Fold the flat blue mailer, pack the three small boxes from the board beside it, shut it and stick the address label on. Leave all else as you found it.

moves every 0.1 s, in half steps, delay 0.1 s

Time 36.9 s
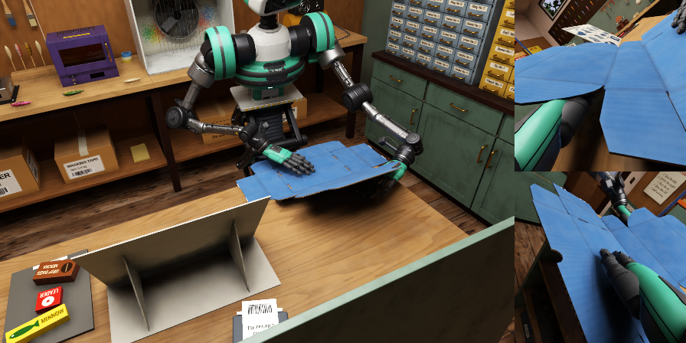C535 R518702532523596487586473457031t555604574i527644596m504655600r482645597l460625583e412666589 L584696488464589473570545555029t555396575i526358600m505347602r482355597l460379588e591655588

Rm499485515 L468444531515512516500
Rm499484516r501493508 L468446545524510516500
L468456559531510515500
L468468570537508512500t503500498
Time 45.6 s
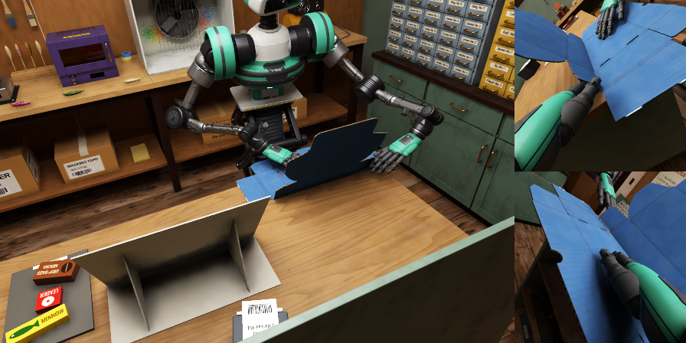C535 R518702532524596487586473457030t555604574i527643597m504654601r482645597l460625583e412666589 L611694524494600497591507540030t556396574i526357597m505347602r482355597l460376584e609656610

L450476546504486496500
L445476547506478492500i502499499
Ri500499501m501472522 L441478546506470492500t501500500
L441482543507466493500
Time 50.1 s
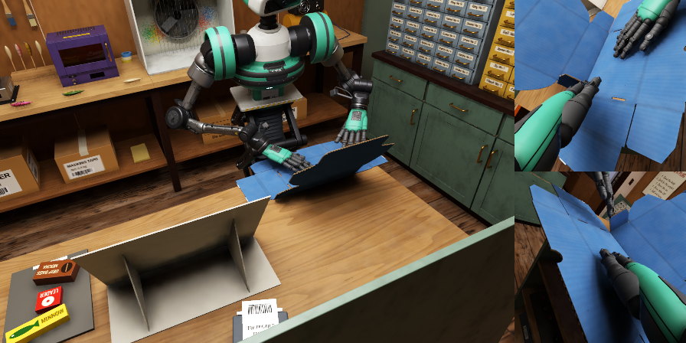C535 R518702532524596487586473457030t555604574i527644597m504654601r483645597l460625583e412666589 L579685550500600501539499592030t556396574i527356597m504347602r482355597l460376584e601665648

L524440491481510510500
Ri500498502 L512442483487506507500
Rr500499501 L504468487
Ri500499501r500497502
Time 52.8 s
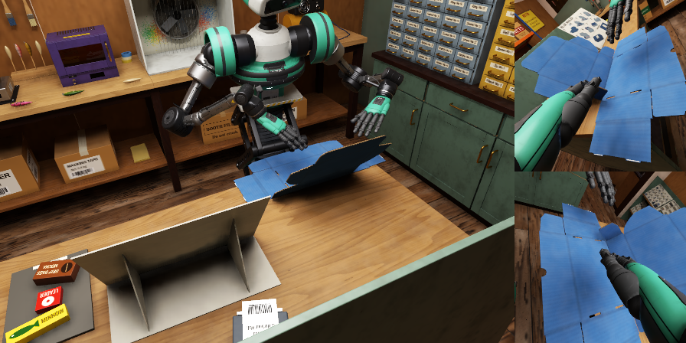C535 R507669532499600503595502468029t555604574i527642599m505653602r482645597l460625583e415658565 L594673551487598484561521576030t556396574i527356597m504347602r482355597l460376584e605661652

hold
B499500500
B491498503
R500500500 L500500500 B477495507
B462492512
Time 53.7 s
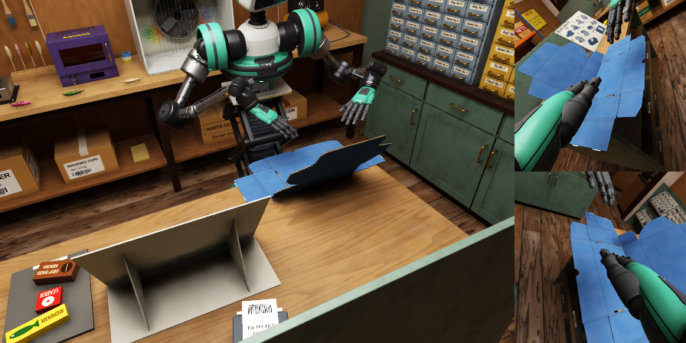C535 R500669553499600503596502473029t555604574i527642599m505653602r482645597l460625583e408658579 L585673576488598483557521579030t556396574i527356597m504347602r482355597l460376584e594661674

L503502494501500501500 B467492511
L503502494 B483496505
hold
hold
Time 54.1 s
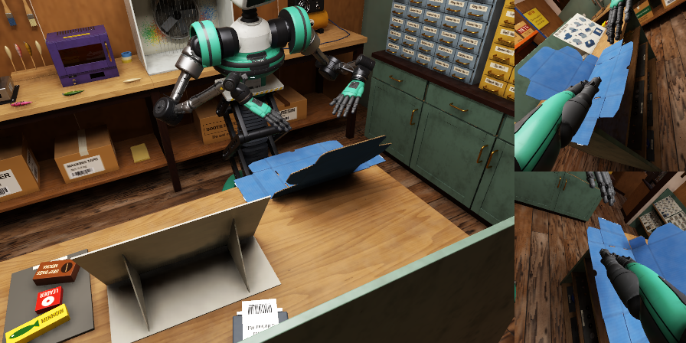C535 R496669563499600502597502475029t555604574i527642599m505653602r482645597l460625583e402658589 L581673589488598483555521581030t556396574i527356597m504347602r482355597l460376584e585661689

hold
hold
hold
hold
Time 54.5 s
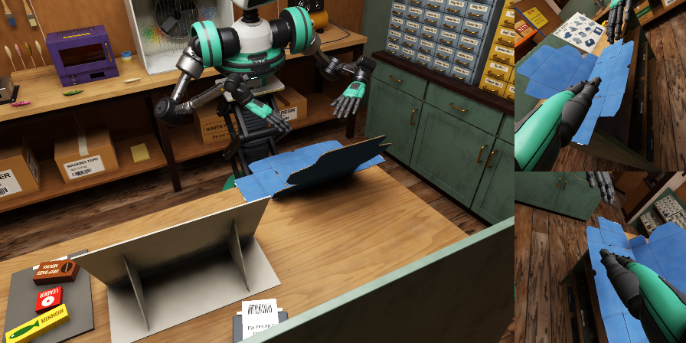C535 R496669563499600503597502475029t555604574i527642599m505653602r482645597l460625583e402658589 L581673588488598483555521581030t556396574i527356597m504347602r482355597l460376584e585661689

Ri500501498
Ri500502497
hold
hold
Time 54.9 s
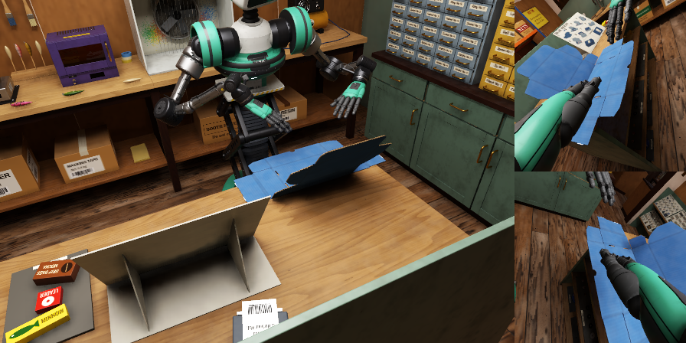C535 R496669562499600503597502475029t555604574i527641600m505653602r482645597l460625583e402658589 L581674588488598483555521581030t556396574i527356597m504347602r482355597l460376584e585661689

Rt502499500i500502497
Rt516486509i499495505m500496505r500499501
Rt523459526i497482515m500484514r502491508l501497503
Rt506430542i496476518m499471518r503479517l505492510
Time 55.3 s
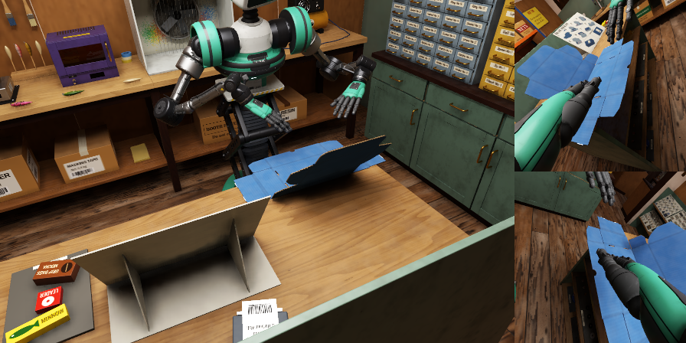C535 R496669562499600503597502475032t565597579i526637605m505651605r482644598l460625583e402658589 L581673588488598483555521581030t556396574i527356597m504347602r482355597l460376584e585661689

Rt465412542i496477514m499467516r504473519l509485515
Rt445424524i498484508m500474510r503479513l510484514
Rt455454507m500482504r502483507
Rt477477498m500490502r501489504l503494504
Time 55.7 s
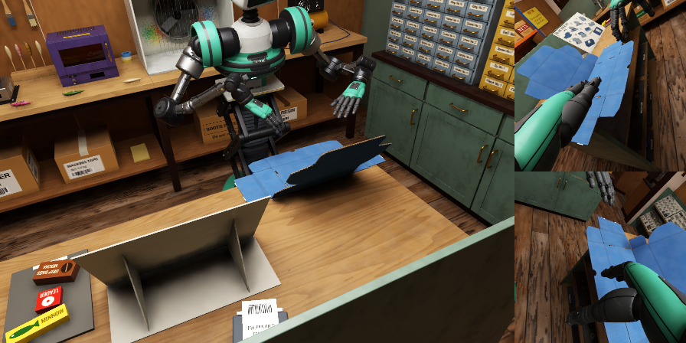C535 R496669562499600503597502475096t527496625i521607624m504611625r487614619l471607600e402658589 L581673588488598483555521581030t556396574i527356597m504347602r482355597l460376584e585661689

Ri500499500
R509498486500496500500t493504500i500495501m500494500r500493501l501496503 L490510504497498503500
R531494454499486499500t494505501i500492501m500490500r500489500l501493504 L463536513490496507500
R548490426499478499500t496506501i500492501m500495500r500495500 L440560522484494510500
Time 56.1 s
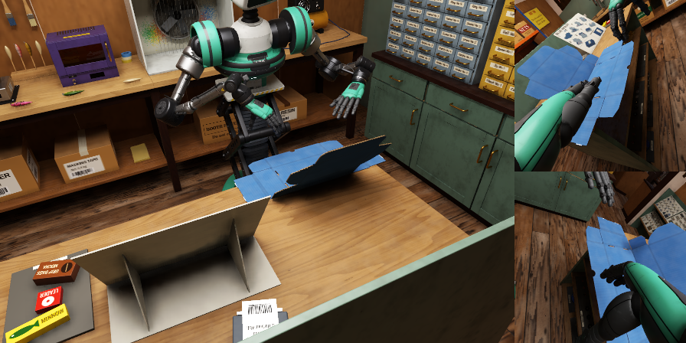C535 R499669558499600502598502479093t516493624i521601625m504601625r487602622l472601604e405658586 L578676589486597480554524581030t556396574i527356597m504347602r482355597l460376584e581663692

R555486413499476499500t499504500m500495500r500495500l501499501 L429572524480494511500
R555486410499474499500t500508501i500497501m500499500l500498501 L429572524480492511500
R555486410499474499500t500499500i500499500r500499500l501500500 L429570521484492510500
R555488410497474497500t500503500i500497500m500498500r500499500l500499501 L430570517486490508500
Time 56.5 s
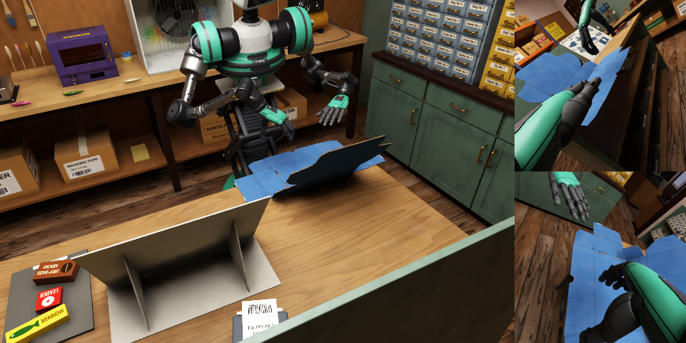C535 R511666540498600502600502498083t515499625i521596626m504598625r487597622l472597606e422654573 L563691593480592467547539579030t556396574i527356597m504347602r482355597l460376584e560667705

R557488412497476497500t500513501i500492501m500495500 L433572512489488505500
R555490413497476497500t500499500i500501500m500499500 L436570506491488506500
R551496417497476497500t500496499 L444564493493492504500
R541520433497482497500 L451560484493492504500e473502498
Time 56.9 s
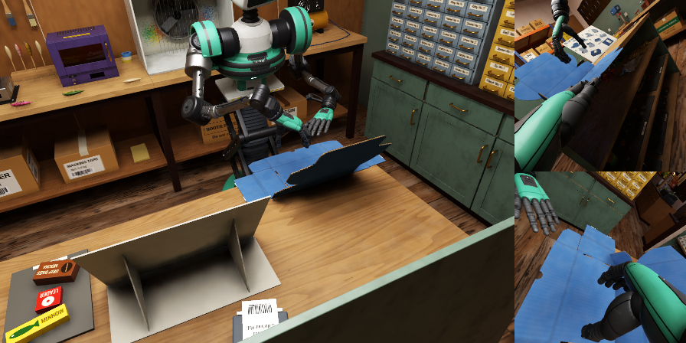C535 R522664522499600501599500516080t515500625i521594626m504596625r487597622l472597606e439645564 L550706594480589459539546580030t556396574i527356597m504347602r482355597l460376584e544666710

R523560461 L455558479493492504500e486504494
R507590485497498500500 L462548484494494503500
R500598497 L478526491
R499584499
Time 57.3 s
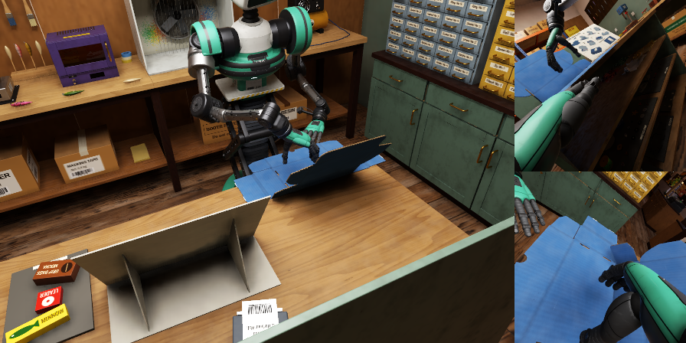C535 R525680517500600501598500520083t515498624i521596626m504596625r487597622l472597606e444646566 L542715590480587455535550580030t556396574i527356597m504347602r482355597l460376584e541668708

R500564500
R500540500
R499518501
R499508501
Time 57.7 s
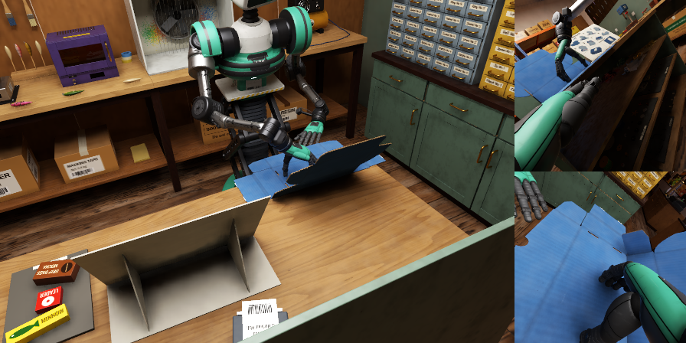C535 R526688516501600500598499520083t515498624i521596626m504596625r487597622l472597606e445649567 L542715590480587454535550579030t556396574i527356597m504347602r482355597l460376584e541667708

hold
Rm500500501
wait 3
L501498499
Rm500501501
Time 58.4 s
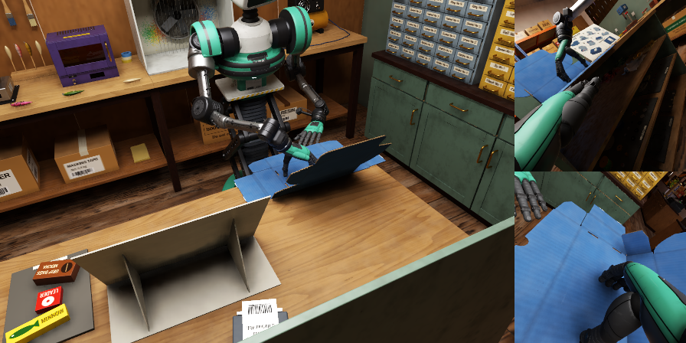C535 R526688516501600500598499519083t515498624i521596626m504595625r487597622l472597606e444649568 L542715590480587454535550579030t556396574i527356597m504347602r482355597l460376584e541667708

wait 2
R497510500
R497514500m500502501
R499520501
R499524501
R497526500m499502502
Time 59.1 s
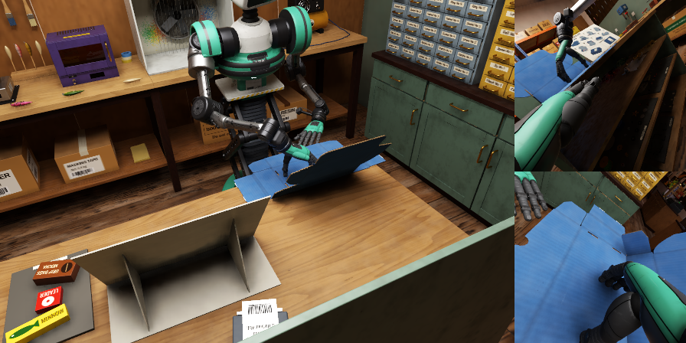C535 R526688516502600499598498519083t515498624i521596626m504595625r487597622l472597606e444649568 L542715590480587454535550579030t556396574i527356597m504347602r482355597l460376584e542667708

hold
Rm499503502
hold
Rm499504502
R496528501t499501501 L497500486e509504494
R496530501 L487500460e526514478
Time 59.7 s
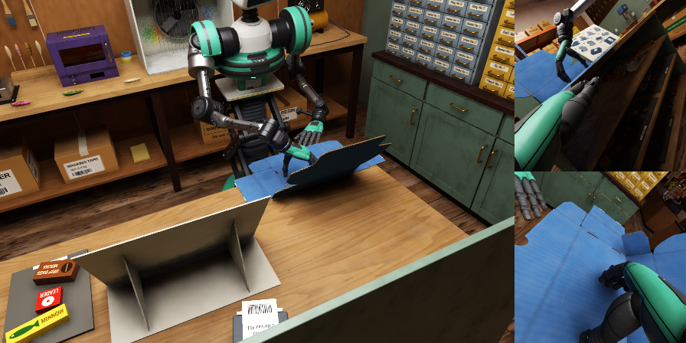C535 R526688517502600499598498520083t515497624i521596626m504595625r487597622l472597606e444649568 L542715591480587454535550579030t556396574i527356597m504347602r482355597l460376584e542668708

R497532500t500502500m499505501 L479500437500500500500e523526458
R496532499t500502500 L476498429e508530448
Ri500499500m500503500 L479486437e512522455
Rt500507501i500496500m500500501 L485466459e516510476
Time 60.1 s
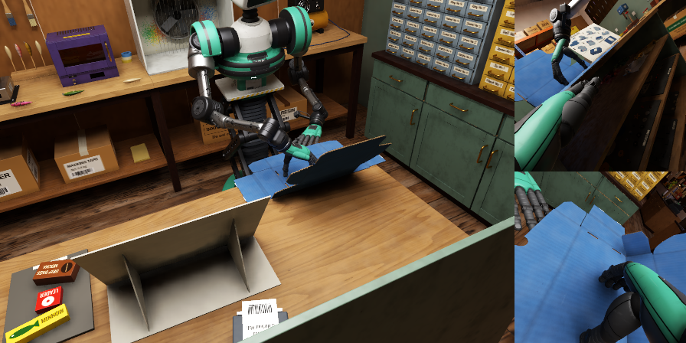C535 R526688517502600499598498520083t515497624i521596626m504594625r487597622l472597606e444649568 L538714579480587454535550579030t556396574i527356597m504347602r482355598l460376584e546673699

Rm500499500 L495446477501500499500
Rt500506501i500498500m500500501 L502430484510500496500r500499498
Rt500505501i500499500 L509422480520500492500r500499498
Rm500501501 L516420471527500488500l500499498e534520437
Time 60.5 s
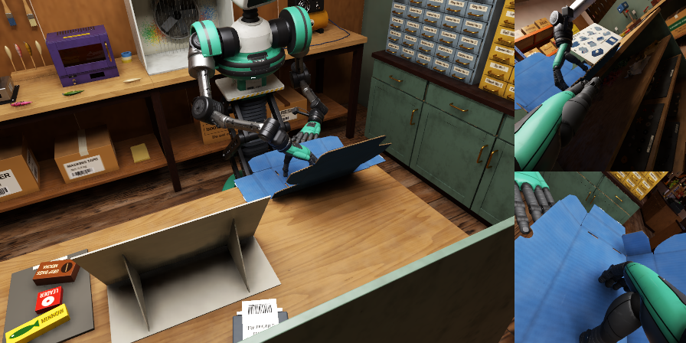C535 R526688517502600499598499520083t515496624i521594625m504594624r487597622l472597606e445649568 L537704575481589459536545582030t556396574i527356597m504347602r482359601l460379588e546675694

Rt500504500i500500501 L522424462530500485500r500496496l500498497e551520412
Rt500503500 L528434454531500484500l500497496e550518388
R494532503t500502500 L528448448531500484500r499495494l499496496
L526466444530500485500r497494493l499496495
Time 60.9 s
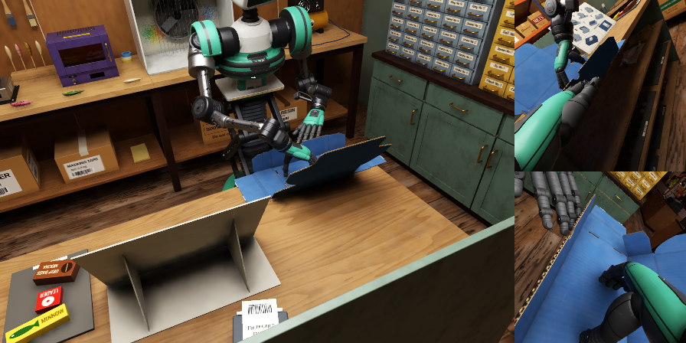C535 R526688516502600499598499519083t515497624i521595626m503595624r487597622l472597606e445649568 L541691569491598481539521590030t556396574i527356597m504347602r486359602l461379587e556678673

R496534501t500501501m501500501 L524482447527500488500r495492491l499498496
L519496456521500490500r495492491l499500500
L513504471516498493500r495496495
Rt500502500i500500499 L507506482509498497500r494498498l500501502
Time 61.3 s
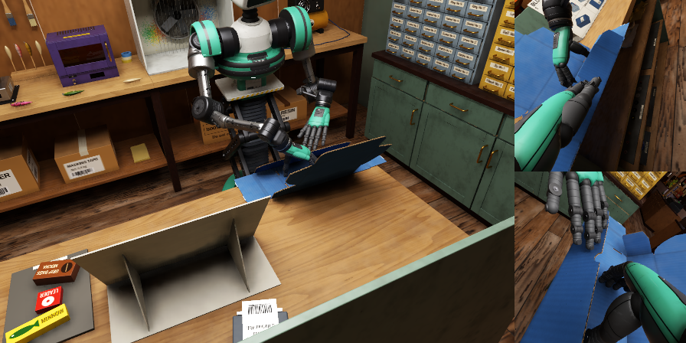C535 R526688516502600499598499519083t515497625i521595626m503594625r487597622l472597606e445649568 L546687561500600497541503591030t556396574i527356597m504347602r485352594l460376584e561677656

Rt500507501i500498500m501500501 Lr494499499
Rt500508501i500497500m501499501 Lr494500500
Rt500506501i500498500m501500501
Rt500505501i500499500
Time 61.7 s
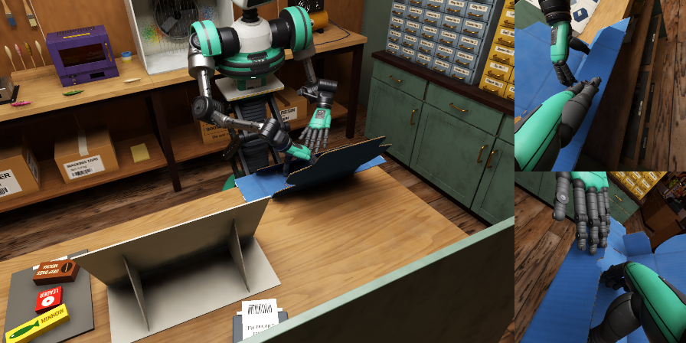C535 R526688516501600499598499519083t515497624i521595625m503594624r487597622l472597606e445649568 L546688560500600499540501591030t556396574i527356597m505347602r482351593l460377585e561676655

Rt500504500 Lr496501501
Rt500503500m501501501 Lm499499499
Ri500500501 Lr496502501
Lr496502502
Rt500502501 Lm500500501
Lr497503503
Lr497504505
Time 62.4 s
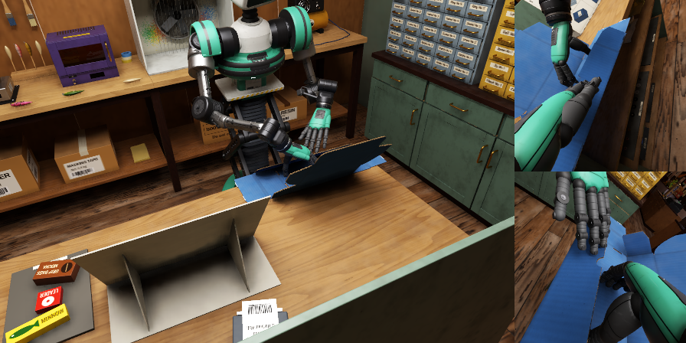C535 R526688516502600499598499519083t515497624i521595626m503595625r487597622l472597606e445649568 L546687560500600499540501591030t556396574i527356597m504346601r482352594l460377585e561676655

Rt500503500i500500499 Lm501499499r497505505
Rt500508501i500497500m501499501 Lm500499498
Rt500509501 Lr498506506
Rt500507501i500497500 Lr498504505
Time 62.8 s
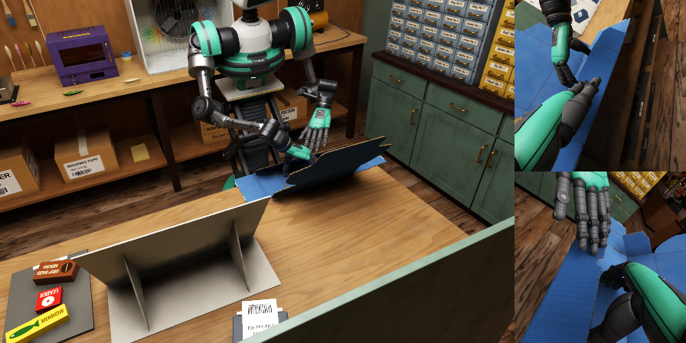C535 R526688516501600499598499519083t515497624i521595626m503595624r487597622l472597606e445649568 L546687559500600498540501591030t556396574i527356597m504346601r482353594l460377585e561676655

Rt500505501i500498500m501500501 Lm500499498r498504505
Rt500504501i500499500 Lm500499498r498505505
Rt500503500 Lm500498497r498506506
Lm500498497
hold
Rt500502500i501500500m501501501 Lm500497496r498505505
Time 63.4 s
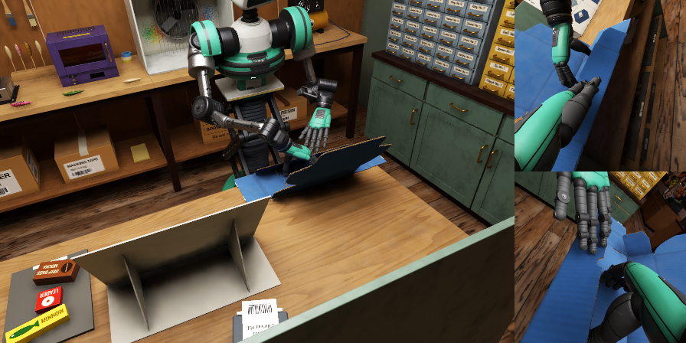C535 R526688516502600499598499519083t515497624i521595625m503595624r487597622l472597606e445649568 L546687559500600498540502591029t556396574i527356597m504349605r482354595l460377585e561676655

Lr498505506
Lm500497495
Lm500496495
Lm500497496r498507507
Lm500497496r498507508
Lm500496495
Lm500496495r499507508
Lm500498497
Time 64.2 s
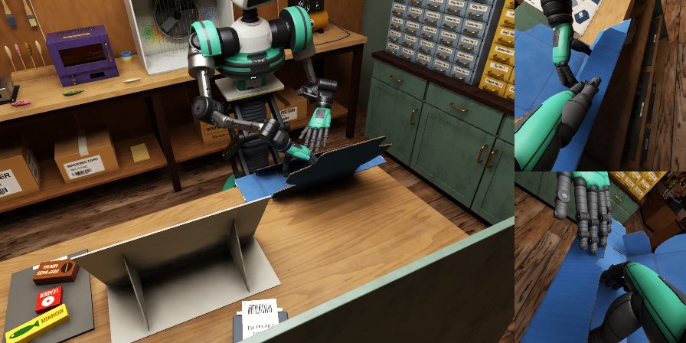C535 R526688516502600499598499519083t516497624i521595625m504595624r487597622l472597606e445649568 L546687559500600498540502591030t556396574i527356597m504347603r482354597l460377585e561676655

L501508507504500501500m500497497
L494504528501500504500
Rm500501501 L486502546497498506500
L484498549494498506500m500501501r499505504
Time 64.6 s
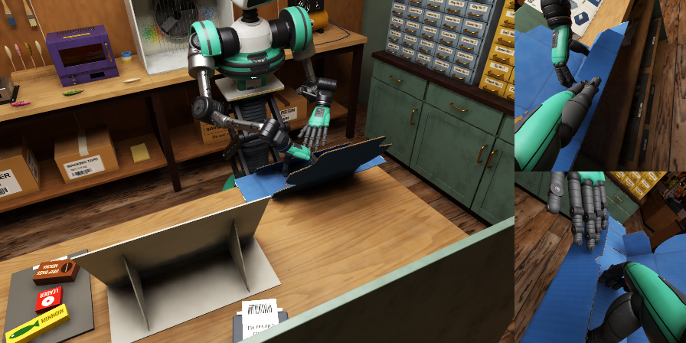C535 R526688516502600499598499519083t516497624i521595625m504595624r487597622l472597606e445649568 L545687563499600496540504591031t556396574i527356597m504345600r482359602l460377585e561677658

L484502546494500506500m500502502r499501501
L484506544494500506500m500502502r499499498
L492504541494500506500r500496496e485500559
L519490540494504503500r501495495e501496550
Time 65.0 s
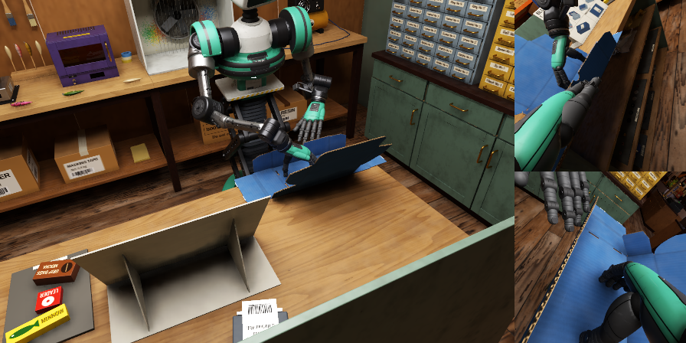C535 R526688516502600499598499519083t516497624i521595625m504595624r487597622l472597606e445649568 L541686574494599490539512591030t556396574i527356597m504347602r481360602l460377585e557678675

L546476536496508504500r501495495e519490537
L563468534497506503500r501497497e529488527
L573466530e529488519
L583462526500496500500
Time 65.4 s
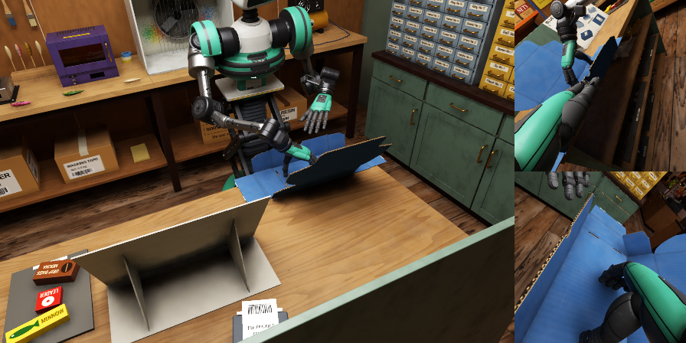C535 R526688516502600499598499519083t516497624i521595625m504595624r487597622l472597606e445649568 L550681581492599486542516589030t556396574i527356597m504347602r482355598l460377585e560676680

L579466518501492501500
L547482508
L516496499
L503500494501500499500
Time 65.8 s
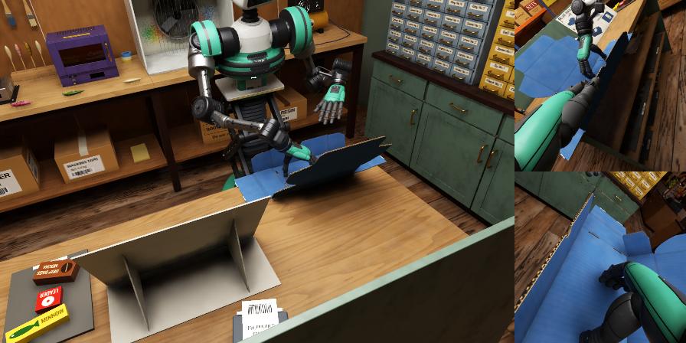C535 R526688516502600499598499519083t516497624i521595625m504595624r487597622l472597606e445649568 L563675585492599486539516591030t556396574i527356597m504347602r482355597l460377585e566674682

L500502494
Lt501501500i500501501
Lt515514508i498508508m500504504r500501501
Lt522541526i496519518m500518515r502508508l501502503
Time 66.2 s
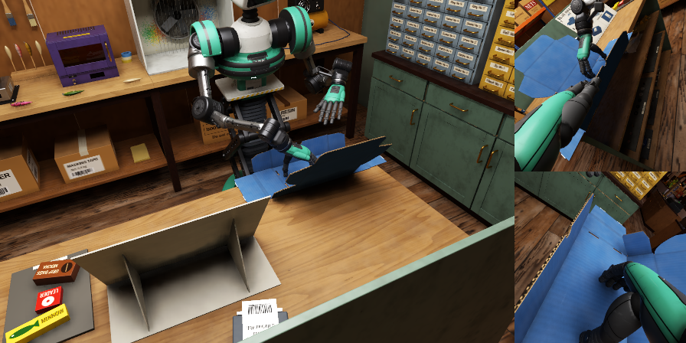C535 R526688516502600499598499519083t516497624i521595625m504595624r487597622l472597606e445649568 L563675585493599486539516591030t557397575i527357598m504347602r482355598l460377585e566674682

Lt507570542i495527522m500529518r503517514l504506507
Lt466588542i496527517m500536516r504529520l508512512
Lt445576525i498519510m499525509r503523514l509513512
Lt455547507i499509504m500517504r502515507
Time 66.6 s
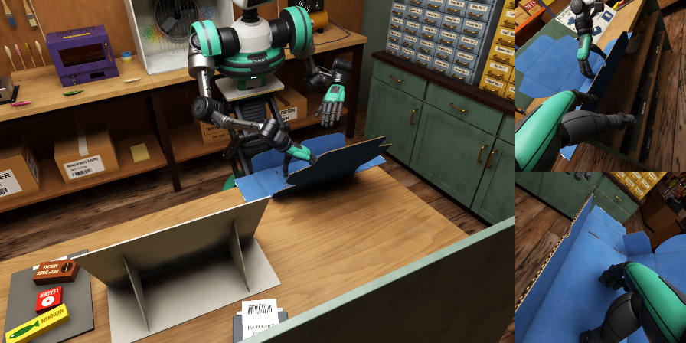C535 R526688516502600499598499519083t516497624i521595625m504595624r487597622l472597606e445649568 L563675585493599486539516591086t543490626i521392623m504386624r486382618l468388597e566674682

Lt474522498m500508502r501511504l503504503
Lt490509498l502504503
L514504489497496500500t493504499
L544508474489490503500
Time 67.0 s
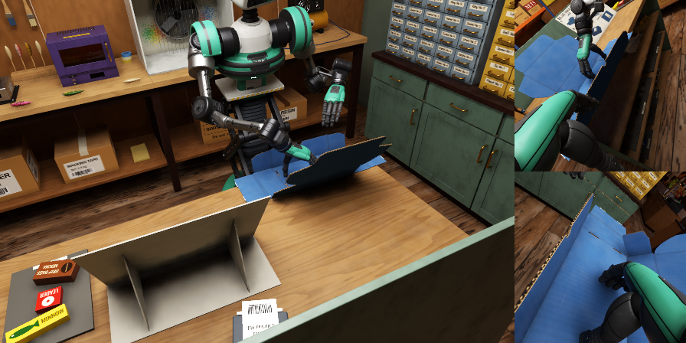C535 R526688516502600499598499519083t516497624i521595625m504595624r487597622l472597606e445649568 L564675584493599485538516591096t517512623i521394624m504394625r487393622l471394601e566674682

L560518464484486504500
L543534467490492504500
L520548472e485506495
L510554473
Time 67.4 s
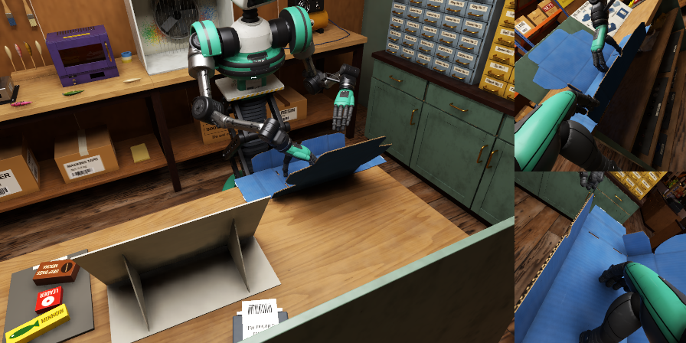C535 R526688516502600499598499519083t516497624i521595625m504595624r487597622l472597606e445649568 L572681578491597478533524591096t515512623i521394624m504394625r487393622l472395602e563675681

L509548478
L502544487
hold
hold
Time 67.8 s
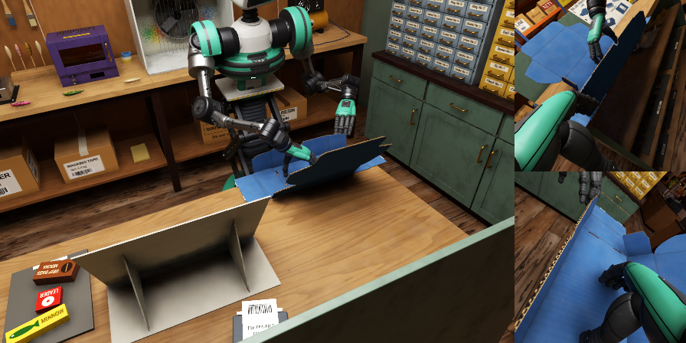C535 R526688516502600499598499519083t516497624i521595625m504595624r487597622l472597606e445649568 L573688576492597477532524591096t515512623i521394624m504394625r487393622l472395602e562676681

hold
hold
hold
L502502493
hold
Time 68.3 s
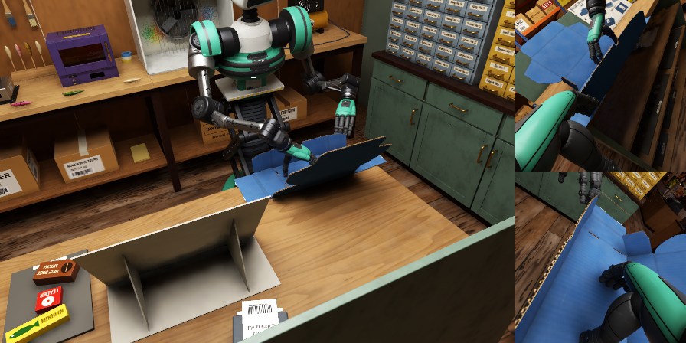C535 R526688516502600499598499519083t516497624i521595625m504595624r487597622l472597606e445649568 L573687575492597478533524591096t515512623i521394624m504394625r487394622l472395602e562676681

Lr500499499
hold
hold
L513494476506504497500t500499501i500501501m500501500r500500499l500501501
L523486458510510496500t500500501i501500500m499500500l500501500
